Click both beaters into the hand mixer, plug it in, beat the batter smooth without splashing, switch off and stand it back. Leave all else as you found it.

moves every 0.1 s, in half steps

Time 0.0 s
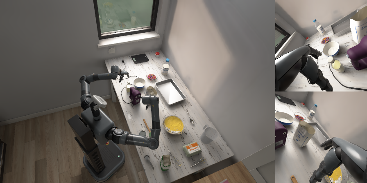C552 R551820465500600500572500569096t517487622i529606624m506607625r482607621e550817373 L483832555500600499428499430096t517513622i529394623m506393625r482393621e384824537

hold
R506498487498504499500t500506502i499494501m500494500r501494500 L497496505504500502500
R514494467496512498500t500511502i499489501m500488500r501488500 L492492512510498507500
R523488442495520496500t500511501i499489501m500488500r501488500 L487486518516496512500
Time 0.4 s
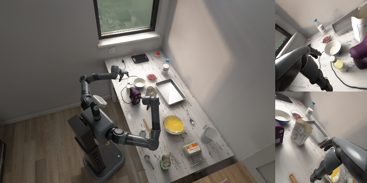C552 R553819461501600498576501565086t517495624i528597625m506599625r483598621e549816371 L482831557496600504429500430096t517513622i529394623m506393625r482393621e384824538

R530486421492526494500t500512500i499488500m500488500r501489500e473464436 L482482525523496517500
R536484409489530495500t500510500i499488500m500488500r501488500e462454427 L479478530526496519500
R537482407489532495500t500511500i499489500m500488500r501488500 L478478532526496519500
R537482407490532493500i500495500m500493500r501493500 L479480535527496522500
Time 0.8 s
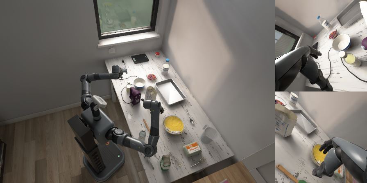C552 R560816443503600492587501548063t517506624i527585625m506586625r484586621e542808356 L478827563484597521431504428096t517513622i529394623m506393625r482393621e386820538

R539484408490532493500t500515499i500494500r500496500 L479482535527496522500
R540484406487534494500t500501500i500498500m500498500r500498500 L479482535528496520500
R540484406487534494500t500503500i500496500m500496500r500496500 L478480534528496520500
R540482406490532493500t501513498i499491499m500493499 L478480534527494522500
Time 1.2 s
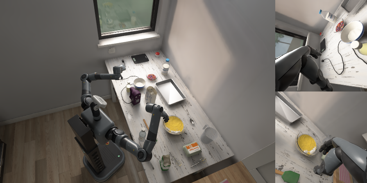C552 R570812420505598482597499522050t517514624i527580625m506581625r484580621e529800343 L472822573467585541432509427096t517513622i529394623m506393625r482393621e388818538

R537482407490532493500t502530493i499483497m500490498 L478482534527494522500
R537482407490532493500t500504500i500497500m500498500 L480484533526496519500
R540484406488532492500t499488502i501507501m500503501 L484486530523498517500
R542484407488532492500 L486488524518498513500
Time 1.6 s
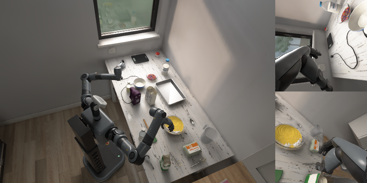C552 R578809399505596473600495498039t517521623i526576625m506578624r485579621e515791336 L468818580455571554433513427096t517513622i529394623m506393625r482393621e388816538

R541484409489532495500 L490490517513498510500
R537484411489530495500t500496500 L493494510508498506500
R533486420490528493500
R528488436492524494500 L500500500502500501500
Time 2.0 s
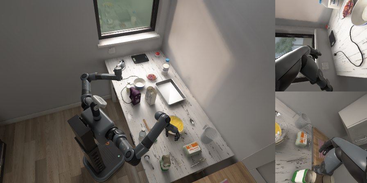C552 R586805380502594466597490477048t517515624i526579625m506579625r485579621e509787335 L466816582452566557433514427096t517513622i529394623m506393625r482393621e388816538

R520492452495516497500 L500500500
R513496473496510498500
R505498489
hold
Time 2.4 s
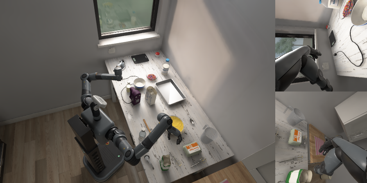C552 R588804375500593464595488471048t517515624i526579625m506579625r485579621e508786335 L466816582452566557433514427096t517513622i529394623m506393625r482393621e388816538

hold
hold
R500494500e498494499 L500494500e496490498
R500486500e498484499 L500484500e496480498
R500476500e500474500 L498474499e498474499
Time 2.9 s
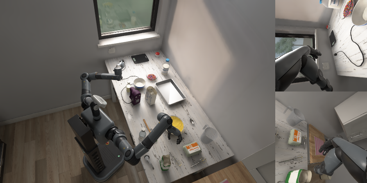C552 R588803375501593464595488471048t517515624i526579625m506579625r485579621e507784335 L466815582452566557433514427096t517513622i529394623m506393625r482393621e388814538

R498466499e501466498 L498468499e500468500
R498458499e501460498 L500460500e500460500
R500452500e502456501 L500452500e502454501
R500446500e504456502 L500446500e503454499
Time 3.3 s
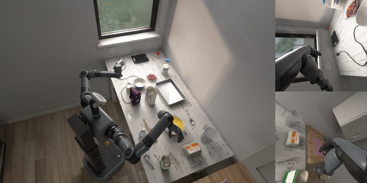C552 R588795375501593464595488471048t517515624i526579625m506579625r485579621e508776335 L466807582452566557433514427096t517513622i529394623m506393625r482393621e388806538

R500450500e502456501 L500450500e502454501
R500454500e500456500 L500454500e500456500
R500456500e500456500 L500456500e500456500
R500456500e500456500 L500456500e500456500
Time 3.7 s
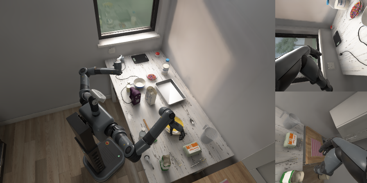C552 R588783375501593464595488471048t517515624i526579625m506579625r485579621e508766335 L466795582452566557433514427096t517513622i529394623m506393625r482393621e388796538

R500458500e500456500 L500458500e500458500
R500456500e500456500 L500456500e500456500
R500456500e500456500 L498456499e498456499
R500456500e500456500 L498456499e498456499
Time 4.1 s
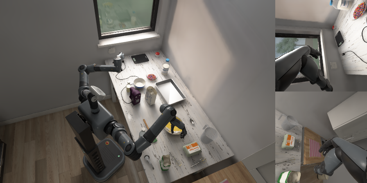C552 R588774375501593464595488471048t517515624i526579625m506579625r485579621e508757335 L466786582452566557433514427096t517513622i529394623m506393625r482393621e388786538

R499456502e500456500 L500456500e500456500
R499456502e500456500 L500456500e500456500
R500456500e498456499 L500456500e500458500
R500458500e498458499 L500458500e500458500
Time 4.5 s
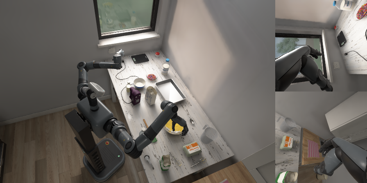C552 R588765375501593464595488471048t517515624i526579625m506579625r485579621e508747335 L466777582452566557433514427096t517513622i529394623m506393625r482393621e388777538

R500460500e498460499 L500460500e500458500
R500460500e500460500 L500460500e500460500
R498458499e500460500 L500460500e500460500
R498460499e498460499 L500460500e500460500
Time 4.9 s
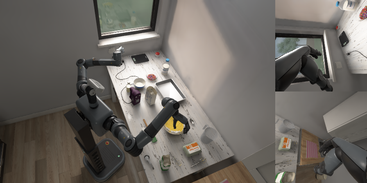C552 R588755375501593464595488471048t517515624i526579625m506579625r485579621e508738336 L466767582452566557433514427096t517513622i529394623m506393625r482393621e388768538

R500460500e500460500 L498460499e500460500
R500460500e500460500 L498460499e500460500
R500462500e498460499 L500462500e498460499
R500468500e496460498 L500468500e498462499
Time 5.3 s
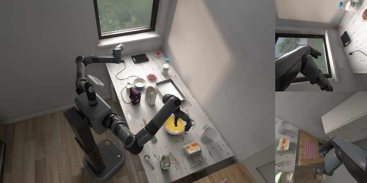C552 R588746375501593464595488471048t517515624i526579625m506579625r485579621e508730336 L466759582452566557433514427096t517513622i529394623m506393625r482393621e388759538

R500476500e497464496 L500476500e496468500
R500486500e499480497 L500486500e498482499
hold
hold
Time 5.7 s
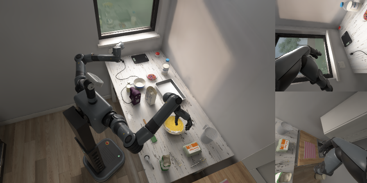C552 R588743375501593464595488471048t517515624i526579625m506579625r485579621e508725335 L466756582452566557433514427096t517513622i529394623m506393625r482393621e387755538

hold
hold
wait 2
R501500498
R507502499499498497500
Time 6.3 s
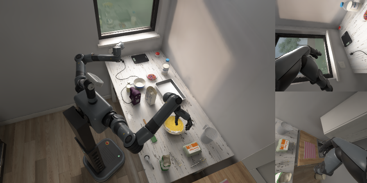C552 R588743375501593464595488471048t517515624i526579625m506579625r485579621e508725335 L466755582452566557433514427096t517513622i529394623m506393625r482393621e388755538

R512504499497498496500
R518506500496496494500
R523508498496494494500 L500500500
R529510496494494493500e496494503
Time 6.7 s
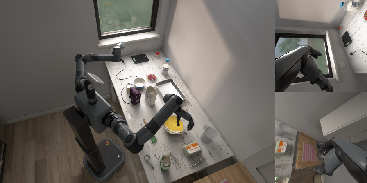C552 R592745375505592462595484474048t517515624i526579625m506579625r485579621e508725335 L466755582452566557433514427096t517513622i529394623m506393625r482393621e388755538

R533512496495494491500
R537514497494492490500
R539516496492488489500
R545518494491486487500e494492504
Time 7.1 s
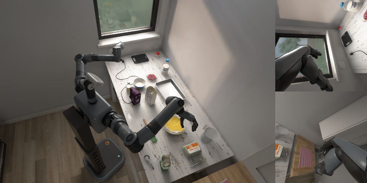C552 R600748374514589458595476481048t517515624i526579625m506579625r485579621e508725336 L466755582452566557433514427096t517513622i529394623m506393625r482393621e387755538

R547520493491486487500e493490506
R547522493489484486500e497492505
R548524496487480485500e498494504
R550528497486478487500e498494504
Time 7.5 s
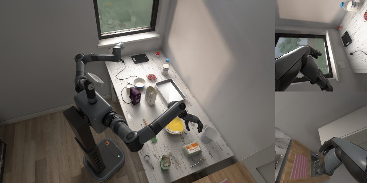C552 R610752373526584453594467493048t517515624i526579625m506579625r485579621e508723337 L466755582452566557433514427096t517513622i529394623m506393625r482393621e388755538

R550532497485476489500e500494504
R548536496484472488500e499492506
R543540498483468490500e497492505
R538546500482466491500e499492506
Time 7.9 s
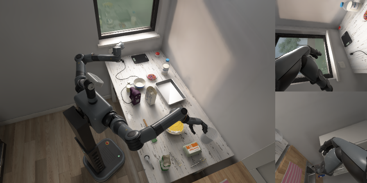C552 R623760372544574450590460519048t517515624i526579625m506579625r485579621e508722338 L466755582452566557433514427096t517513622i529394623m506393625r482393621e387754538

R532550502481464493500e500492509
R527558504482462496500e500492509
R519566507482458500500e503494508
R511580519489454506500e509498509
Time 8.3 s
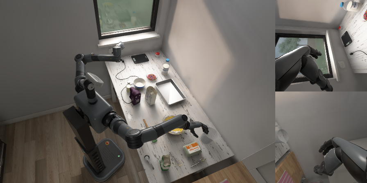C552 R629772373560566455579462549048t517515624i526579625m506579625r485579621e509720340 L466755582452566557433514427096t517513622i529394623m506393625r482393621e387755538

R504604548503452512500e528510511
R495628586523452522500e550528510
R485640608540454528500e561546507
R470638607550458530500e561560502
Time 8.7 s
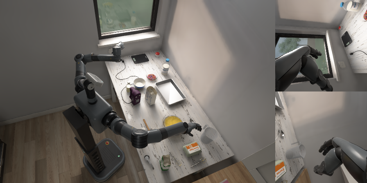C552 R628798391561578487562464569048t517515624i526579625m506579625r485579621e518726342 L466755582452566557433514427096t517513622i529394623m506393625r482393621e387754538

R454628593554462532500e554568499
R445612574559466530500e545576493
R435600553563472530500
R433582530567478527500
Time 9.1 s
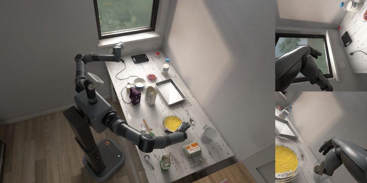C552 R616824409539585535555448566048t517515624i526579625m506579625r485579621e528742341 L466755582452566557433514427096t517513622i529394623m506393625r482393621e387755538

R433568506569484523500e510590474
R432554479569492522500e497592468
R438516471581500520500e479592459
R462426506614508525500
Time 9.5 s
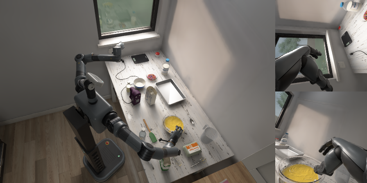C552 R602833409523559578560429536048t517514624i526579625m506579625r485579621e528760334 L466755582452566557433514427096t517513622i529394623m506393625r482393621e388755538

R494334531647512531500
R518282517663508530500
R520270494664498526500e495564502
R504258500662476521500e518534522
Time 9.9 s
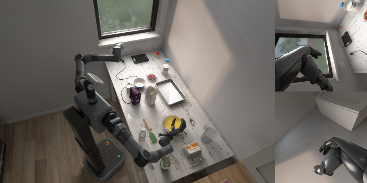C552 R602788412524459588576451457048t517514624i526579625m506579625r485579621e525776331 L466755582452566557433514427096t517513622i529394623m506393625r482393621e388755538

R489258506654458515500e536510537
R501306470635460513500e530496530
R538376405615476514500e514490513
R564434353600492512500e501482498
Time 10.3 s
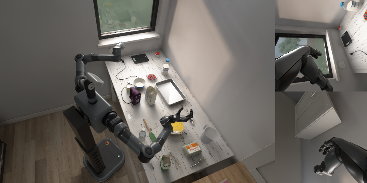C552 R604746402517403517590509457048t517514624i526579625m506579625r485579621e530775336 L466756583451566557433514427096t517513622i529394623m506393625r482393621e387755538

R567466330596502508500e494474490
R554484333593506504500e494474490
R538498348591510499500e496480494
R524508363590512492500e496478494
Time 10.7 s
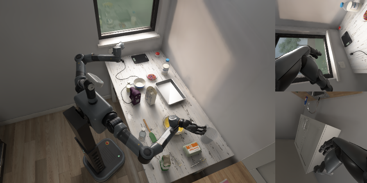C552 R616742363518415451588536470048t517514624i526579625m506579625r485579621e528770334 L467755581452566557433514427096t517513622i529394623m506393625r482393621e388754538

R510518379587514488500e494478493
R500524396584518486500e496478494
R494532409583520484500e495474496 Le498494499
R488538426579522482500e494474495
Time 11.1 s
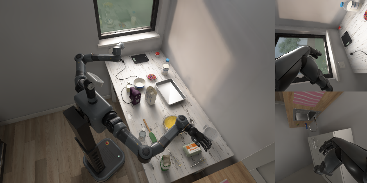C552 R616748341504452412589541482048t517514624i526579625m506579625r485579621e527765333 L466755582452566557433514427096t517513622i529394623m506393625r482393621e387754538

R484538444573524481500e496478498
R480536462568526481500e496480498
R477536478565528484500e499476502
R476534491561528487500e499478502
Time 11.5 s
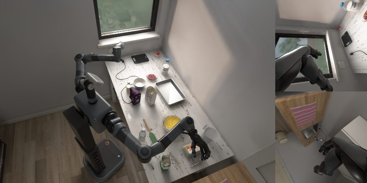C552 R611760329480510402592537485048t517514624i526579625m506579625r485579621e526761332 L466755582452566557433514427096t517513622i529394623m506393625r482393621e387754538

R478536501558528490500e499484502
R485552504557522496500e495500496
R500594504559506506500e494524490
R514628507558490512500
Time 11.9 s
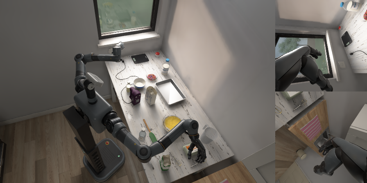C552 R608775330467550420590541489048t517514624i526579625m506579625r485579621e525761331 L466755582452566557433514427096t517513622i529394623m506393625r482393621e387754538

R519638516556482513500
R518630528554480508500
R513618539550480506500
R508604548547482504500e487558499
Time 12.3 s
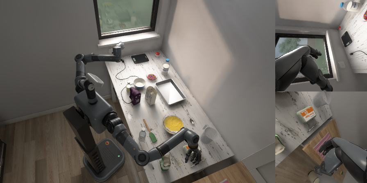C552 R611804336472576441586547519048t517514624i526579625m506579625r485579621e523775330 L466755582452566557433514427096t517513622i529394623m506393625r482393621e388755538

R506592554544484501500e485552499
R503580555540486499500e488546501
R502570552536490499500
R503558550531492499500
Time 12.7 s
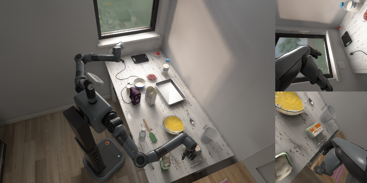C552 R612823348476590464583539541048t517514624i526579625m506579625r485579621e521785330 L466755582452566557433514427096t517513622i529394623m506393625r482393621e387754538

R501548545529492498500
R501538540525494498500
R499530535521496499500
R498522528516498499500e495514502
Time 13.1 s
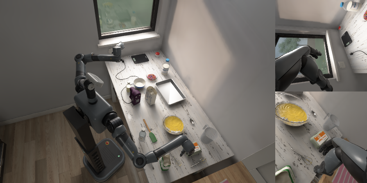C552 R613832358478595480581529551048t517514624i526579625m506579625r485579621e520792332 L466755582452566557433514427096t517513622i529394623m506393625r482393621e387754538

R500516520512498499500
R499510511
R499504506503500499500
hold
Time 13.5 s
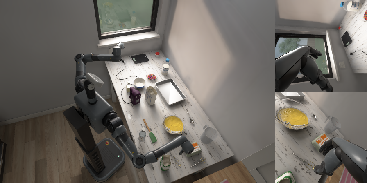C552 R613834361478596485580526553048t517514624i526579625m506579625r485579621e519794332 L466755582452566557433514427096t517513622i529394623m506393625r482393621e387754538

hold
R500502500
R500522500
R500542500
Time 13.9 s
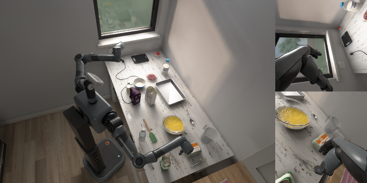C552 R613837361478597486581526553048t517514624i526579625m506579625r485579621e519794332 L466755582452566557433514427096t517513622i529394623m506393625r482393621e387754538

R499558497
R501566498
R500558500
R497542501
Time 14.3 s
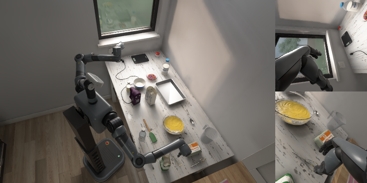C552 R613850361478596486581526553048t517514624i526579625m506579625r485579621e518799334 L466755582452566557433514427096t517513622i529394623m506393625r482393621e387754538

R498520499
R500504500
hold
R500500500
R500504500
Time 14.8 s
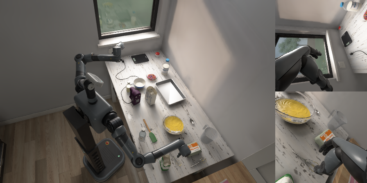C552 R613852361478597485581526553048t517514624i526579625m506579625r485579621e518800335 L466755582452566557433514427096t517513622i529394623m506393625r482393621e387754538

R496526500
R491550500502502501500
R489570499
R489576499501502498500
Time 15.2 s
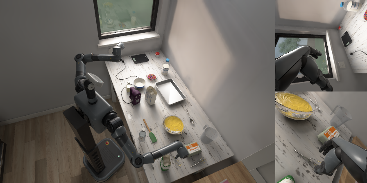C552 R611863361478597486581526553048t517514624i526579625m506579625r485579621e516803336 L466755582452566557433514427096t517513622i529394623m506393625r482393621e387754538

R489568499
R492552498500502500500
R496540498
R498538499
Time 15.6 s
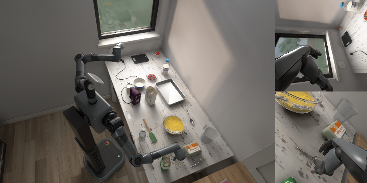C552 R610875361478597487582526552048t517514624i526579625m506579625r485579621e515808338 L466755582452566557433514427096t517513622i529394623m506393625r482393621e387754538

R498534499
R498530499
R498520499
hold
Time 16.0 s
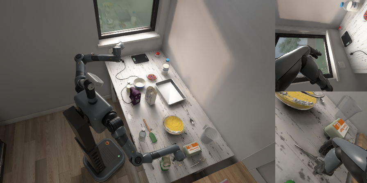C552 R610879361478597487582525552047t517514624i526578625m506579625r485579621e515809340 L466755582452566557433514427096t517513622i529394623m506393625r482393621e387754538

hold
hold
Rt500506500i500495500m500495500r500495500
hold
Rm500495500r500495500
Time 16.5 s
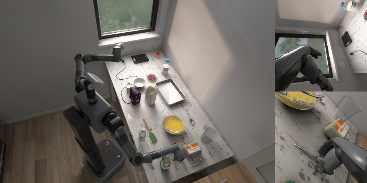C552 R610879361479597487582525552039t517519624i526574625m506575625r485575621e515810340 L466755582452566557433514427096t517513622i529394623m506393625r482393621e387754538

Rt500505500i500495500m500495500r500495500
Rt500504500i500495500m500495500r500495500
Rt500504500m500495500r500495500
Rt500505500i500495500m500495500r500494500
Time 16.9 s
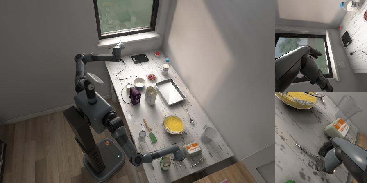C552 R610880361478597487582525552029t517523624i526569624m506569625r485569621e515810340 L466755582452566557433514427096t517513622i529394623m506393625r482393621e387754538

Rt500505500i500496500m500495500r500494500
Rt500505500i500496500m500495500r500494500
R500500500t500505500i500496500m500495500r501494500
Rt500499500i500496500m500495500r501494500
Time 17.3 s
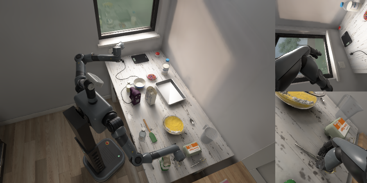C552 R609880361478597487582526552019t517528624i525565625m506564625r486563621e515810340 L466755582452566557433514427096t517513622i529394623m506393625r482393621e387754538

Ri500495500m500495500r501494500
Ri500495500m500495500r501494500
Ri500495500m500494500r501494500
Ri500495500m500494500r500494500
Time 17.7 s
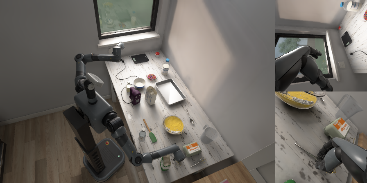C552 R609880361478597487582526552015t517526624i524558625m506557625r487554621e515810340 L466755582452566557433514427096t517513622i529394623m506393625r482393621e387754538

Ri500495500m500494500
Ri500495500
Rt500504499i500499499m500499499r500498499
Rt501514497i500495498m500498498r500498499
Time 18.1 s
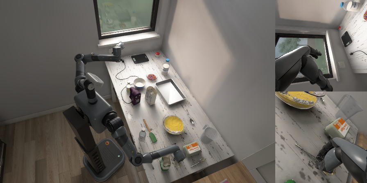C552 R610880361478597487582526552011t517526624i524555625m506552624r487551621e515810340 L466755582452566557433514427096t517513622i529394623m506393625r482393621e387754538

Rt502524493i499491495m500496497
Rt503527491i499486494m500494497r500496498
Rt503523492r500495498
Ri499483493m500495498
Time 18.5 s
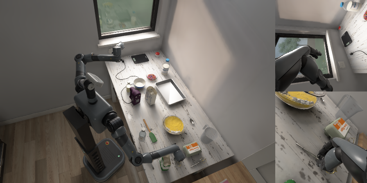C552 R609880361478597487582526552003t517533622i524556624m506549623r487551621e515810340 L466755582452566557433514427096t517513622i529394623m506393625r482393621e387754538

hold
hold
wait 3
R500482500
R500460500
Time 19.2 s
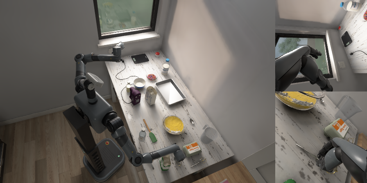C552 R610877361478597487582526552002t517533622i524556625m506548623r487549621e515809340 L466755582452566557433514427096t517513622i529394623m506393625r482393621e387754538

R502438501
R502424501
R502416501
R502416501
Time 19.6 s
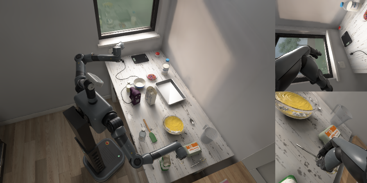C552 R610861361478597487582525552002t517533622i524556625m506548623r487549620e515804335 L466755582452566557433514427096t517513622i529394623m506393625r482393621e387754538

R502424501
R502434501
R500450500
R500464500
